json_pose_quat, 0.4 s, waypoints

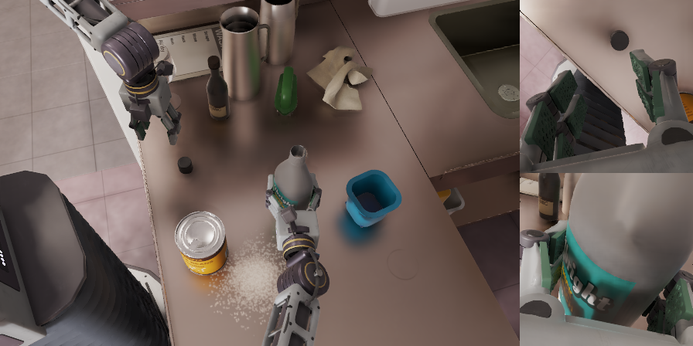R 647 -113 119, 46 87 -18, 88 -47 -1, 76. L 448 127 178, 1 0 -100, 76 -64 0, 60. Camera 364 -458 930, 25 43 -86, 87 -50 0
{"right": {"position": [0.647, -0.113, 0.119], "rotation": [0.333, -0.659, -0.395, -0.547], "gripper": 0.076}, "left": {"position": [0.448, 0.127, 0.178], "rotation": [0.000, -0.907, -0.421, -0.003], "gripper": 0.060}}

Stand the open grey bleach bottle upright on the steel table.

{"right": {"position": [0.646, -0.113, 0.115], "rotation": [0.334, -0.659, -0.394, -0.546], "gripper": 0.067}, "left": {"position": [0.447, 0.127, 0.178]}}
